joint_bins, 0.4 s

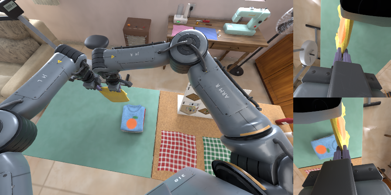R joints 103 4 -113 71 -70 13 102, 581 -14 1088, 13 1 -99, 83 -55 10, 8. L joints 99 5 -114 51 -72 21 15, 650 91 1088, 8 -5 -100, -83 55 -9, 8. Torso joints 527. Camera 214 -28 1639, 38 -20 -90, -46 -89 0

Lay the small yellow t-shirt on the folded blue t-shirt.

134 157 127 166 130 119 132 14 127 119 137 138 125 118 148 14 128
